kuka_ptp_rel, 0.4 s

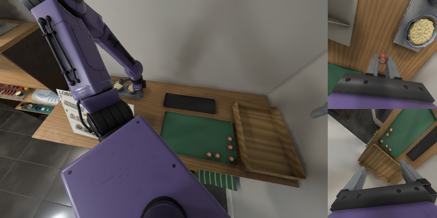R joints 152 30 50 92 -4 -111 79, 467 -161 1278, 0 0 -100, 0 100 0, 94. L joints 169 39 -45 127 -40 -28 -45, 278 490 930, 0 -1 -100, 66 75 -1, 23. Torso joints 818. Base. Head 49 60. Camera 94 50 1517, 33 37 -87, 75 -66 0

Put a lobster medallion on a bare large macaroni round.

R: PTP_REL {A1 -0.04, A2 0.09, A3 -0.02, A4 0.10, A5 -0.12, A6 0.11, A7 -0.04}
L: PTP_REL {A1 0.08, A2 3.76, A3 -9.94, A4 -13.56, A5 19.31, A6 -4.44, A7 -26.59}
L: GRIP(18.4)
